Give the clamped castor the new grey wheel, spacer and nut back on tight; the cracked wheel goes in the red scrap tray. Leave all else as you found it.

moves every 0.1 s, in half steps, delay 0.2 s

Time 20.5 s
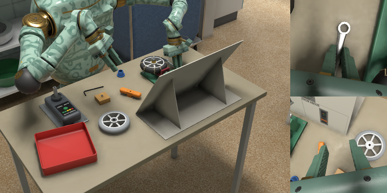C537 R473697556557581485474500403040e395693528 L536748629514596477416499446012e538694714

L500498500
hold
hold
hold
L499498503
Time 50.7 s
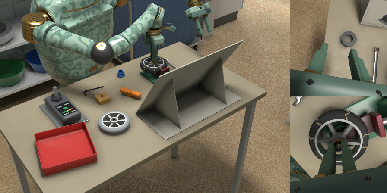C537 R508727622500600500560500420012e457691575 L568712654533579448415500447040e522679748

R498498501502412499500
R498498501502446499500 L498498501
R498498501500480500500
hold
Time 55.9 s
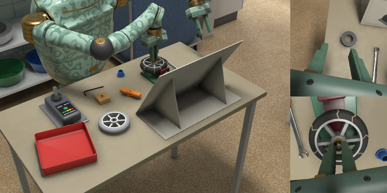C537 R508727622500600500443500418012e457688573 L568712654533579448415500447040e522680748

R499498503502384499500e500514506
R499498503502384499500e500498500
R498498501500384500500e499496498
R498498501500382500500e499498498
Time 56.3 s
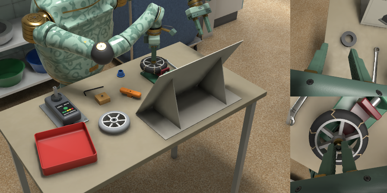C537 R508727622500600500512500401012e457692575 L568712654533579448415501447040e522680748

R498498501502386499500e501504502
R498498501502396499500
R498498501500412500500
R499498503500446500500
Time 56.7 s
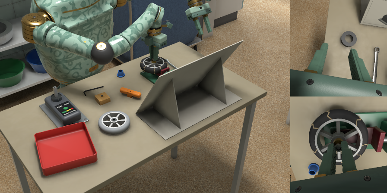C537 R508727622500600500586500449012e456693575 L568712654533579448415500447040e522679748

hold
R501498502500496500500
hold
hold
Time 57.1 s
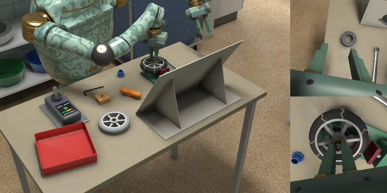C537 R508727622500600500596500471012e457695576 L568712654533579448415501447040e522679748

R498498501500536500510
R498498501500572500508
R500500500500598500500
R500500500500610500500
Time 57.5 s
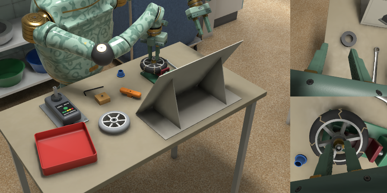C537 R508727622500600500586500449020e457692575 L568712654533579448415500447040e522679748

R499498498500616500500e500464487
R499498498500616500500
R498498501500616500500
R498498501500616500500
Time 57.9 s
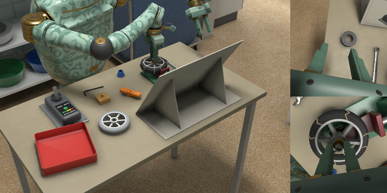C537 R508727622500600500522500403020e457684572 L568712654533579448415500447040e522679748

R498498501500616500500
R499500498500616500500
R500500500500616500500
R498498501500616500500
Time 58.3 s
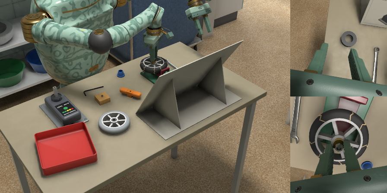C537 R508727622500600500442500418020e456675571 L568712654533579448415500447040e522679748

R498498501500614500500
R498498501499616503500
R498498501501616502500
R500498500500616500500
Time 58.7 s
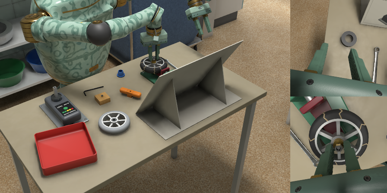C537 R508727622500600500401500488020e455666572 L568712654533579448415501447040e522679748

R499498498500616500500
R498498501498616501500
R498498501498616501500
R498500501500616500500e497472514
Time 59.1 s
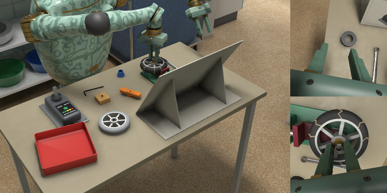C537 R508727622500600500425500566020e455657575 L568712654533579448415501447040e522679748

R500498500500616500500e496484506
R498498501500614500500e498496501
R500500500500614500500e501498502
R498500501500614500500e500500500
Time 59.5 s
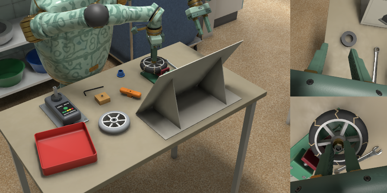C537 R508727622500600500498500600020e454653577 L568712654533579448415500447040e523680748

R498500501500606500500e502504499
R498498501500588500500e499500498
R499498498500554500500
R499498498500514500480
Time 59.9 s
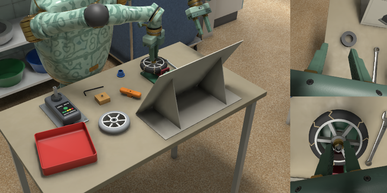C537 R508727622500600501567500575020e454653577 L568712654533579448415500447040e522679748

R498498501500468500500
R499500503500432500500
R498500501500404500500
R498500501500390500500
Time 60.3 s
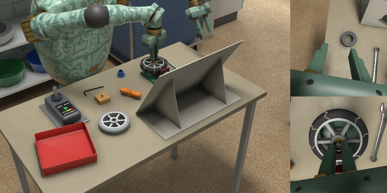C537 R508727622500600500555500583012e454655576 L568712654533579448415500447040e522680748

R498500501500384500500
R498500501502384499500
R498498501502384499500
R498498501500384500500
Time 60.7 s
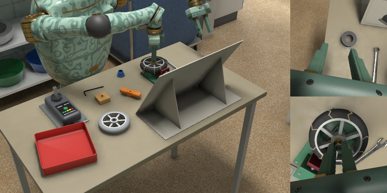C537 R508727622500600500478500598012e455664573 L568712654533579448415500447040e522680748

R498498501500384500500
R498498501500384500500
R498498501500384500500
R498498501500384500500e503548501
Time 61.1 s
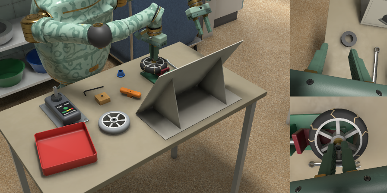C537 R508727622500600500413500549012e456673571 L568712654533579448415500447040e522680748

R498498501502386499500
R500498500502386499500
R500498500500384500500
R500498500500384500500
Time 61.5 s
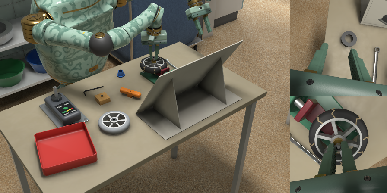C537 R508727622500600500402500479012e456681572 L568712654533579448415500447040e522680748

R500496500500386500500e500542513
R500496500502388499500e500532511
R500496500502396499500
R500496500500412500500e501498502
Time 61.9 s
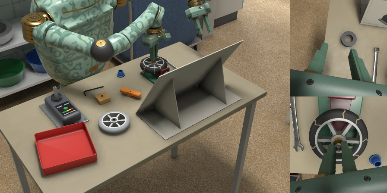C537 R508726622500600500459500409012e457690574 L568712654533579448415501447040e522680748

R499498503500448500500
R498498501499480498500
hold
R498498501500500500500
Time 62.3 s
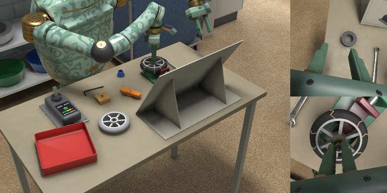C537 R508726622500600500499500400012e457690574 L568712654533579448415500447040e522680748

hold
hold
R500494500 L489492493500504500520
R500488500 L476484486500508500500
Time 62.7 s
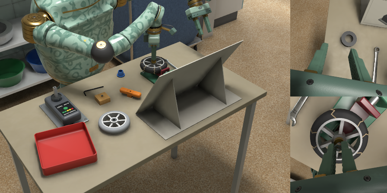C537 R508726622500600500499500400012e457690574 L568712654533579448415500447040e522680748

R497480499 L452482475500518500500
R497476497 L431486463500526500500
R489476483500502500500 L413490453503532501500
R478480463500504500500 L404494446503536501500
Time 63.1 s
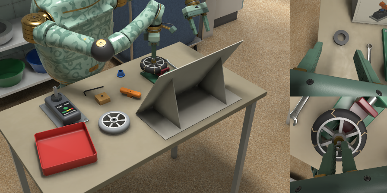C537 R508722622500600500499500400012e457687574 L559709649527579445410501457060e523680747

R463488439500504500500 L398498443503538501500
R453496424500506500500 L398502443503538501500
R447504413501506502500 L397504446503540501500
R446508409501508502500 L399508445501540502500
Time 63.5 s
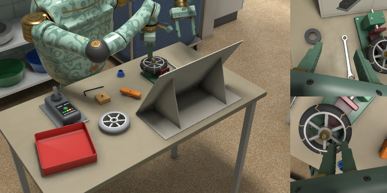C537 R501720611501600500496500400012e451685562 L539709638511580442402501482060e529681740

R444514410501508502500 L400512447501538502500e531510438
R444516412499508503500 L400518449503536501500e531508433
R446520409499506503500 L411522454502534499500
R446524411500506500500e423530447 L427524463502528499500
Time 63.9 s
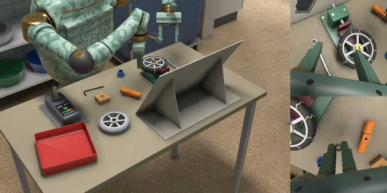C537 R491722594501600501491501400012e441687550 L520711628496581442400500507060e533683731

R447532413500508500500e419538453 L451526475501518502500
R448538417e420538461 L472522487500510500500
R453546424499506503500e426542472 L488512496
R459554434498506501500 L496504499500502500500
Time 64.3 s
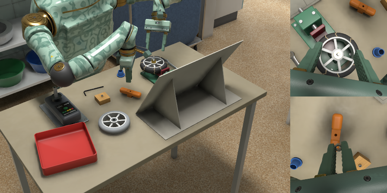C537 R479729574501600501486501401012e420695536 L507717621486582444403500524060e538687718

R472558459
R486556480500502500500
R496546495
R499536498
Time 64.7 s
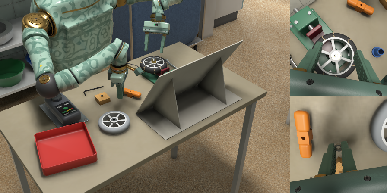C537 R473740564500600501483501401012e410705535 L506717621486582444403500525060e538687718

R500526500
R501518502
hold
hold
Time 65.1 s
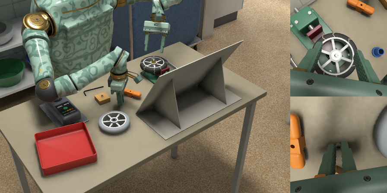C537 R473747564500600500483500401012e408710536 L506717621486582444403500525060e538687718

hold
L498514501500500500478
L498530501
R498500501 L498542501
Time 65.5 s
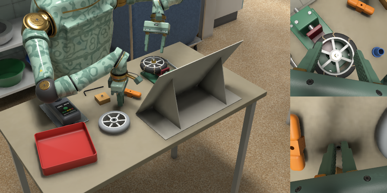C537 R473747564500600500483500401012e408710536 L506718621486582444403500525060e538687718

L498544501
L498538501
L499528503
L499518503
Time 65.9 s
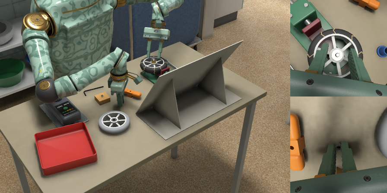C537 R473747564500600500483500401012e408710536 L506727621486582444403500525038e537691719

L500510500
L498506501
L498502501
hold
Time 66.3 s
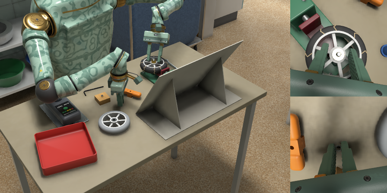C537 R473747564500600500483500401012e408710536 L506730621486582444403500525038e537693719

L500498500500500500462
hold
hold
hold
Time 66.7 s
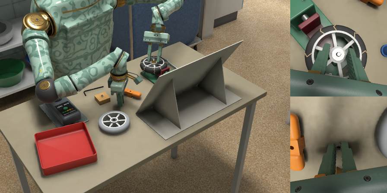C537 R473747564500600500483500401012e408710536 L506730621486582444403500525021e537693719

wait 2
R500500500
R500504500
R500506500
R498506501
R498506501
R500500500
